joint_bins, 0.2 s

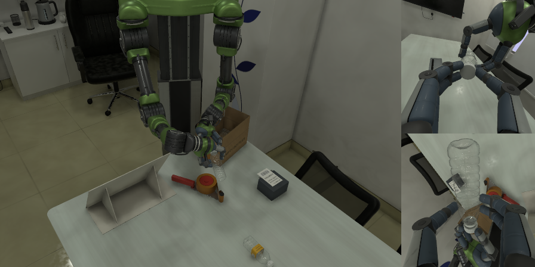R joints -14 41 73 70 -94 126, 621 91 1160, -22 48 -85, -2 -87 -49, 36, tips 0 -26 144, 12 28 146, -12 28 146. L joints -21 -17 127 29 -21 75, 554 88 1167, 98 14 -12, 15 -97 16, 21, tips 0 21 145, 12 -16 146, -12 -18 146. Torso joints 731. Base. Camera 1646 -131 2131, -77 12 -62, 13 99 2

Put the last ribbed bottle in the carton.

128 128 128 128 128 128 41 128 128 128 128 128 128 128 128 128 129 129 131 119 109 119 14 128 128 128 128 128 128 128 128 128 128 128 128 128
